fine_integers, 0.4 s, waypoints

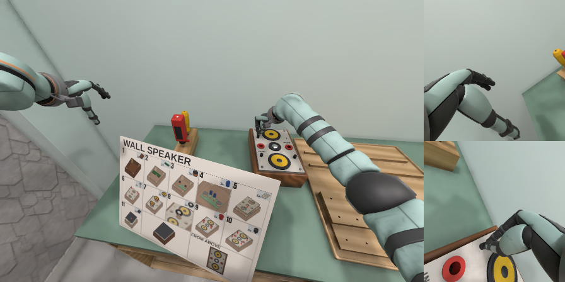R 733 -98 111, 1 0 -100, 87 50 1, 0, tips 12 36 104, 14 42 105, 6 36 58. L 539 397 317, 34 6 -94, -92 -18 -35, 81, tips 13 8 104, 18 -86 105, 3 -87 105. Base. Head 9 29. Camera 205 15 523, 73 13 -67, 15 -99 -3
73304,-9807,11085,15740,27108,67,0,1211,3557,10392,1411,4208,10520,553,3643,5843,53920,39695,31730,-21984,18145,-3320,8060,1294,829,10375,1798,-8644,10480,339,-8674,10501,0,0,0,1518,4997

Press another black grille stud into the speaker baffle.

73304,-9843,9845,15743,27111,55,0,1358,4146,10206,1500,3601,10311,551,3638,5832,53925,39692,31737,-21981,18145,-3310,8060,1298,830,10375,1794,-8662,10475,346,-8621,10478,0,4,3,1514,4999
